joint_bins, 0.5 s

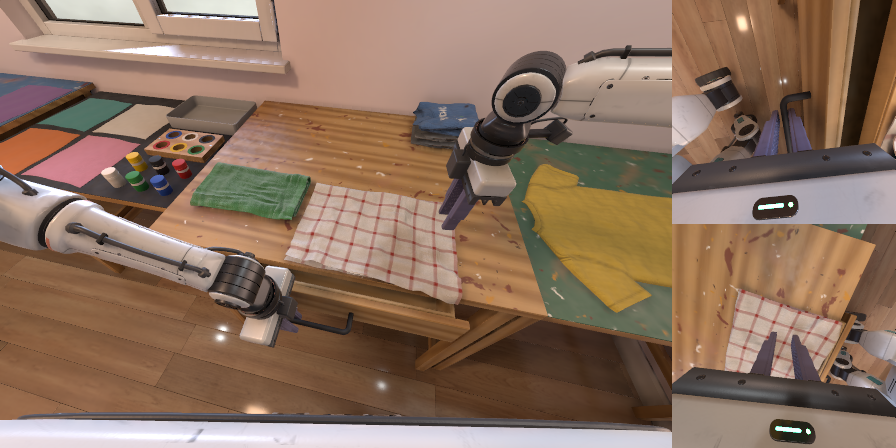R joints 110 46 -112 105 97 -77 -30, 479 -225 927, 9 -2 -100, -99 7 -9, 28. L joints 87 34 -126 124 56 -53 1, 324 100 734, 9 -16 -98, 97 -19 12, 17. Torso joints 340. Base. Camera 147 1 1304, 63 1 -77, 1 -100 0

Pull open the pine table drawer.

121 118 132 112 123 128 57 55 116 156 129 143 126 140 110 30 128 128 128 128
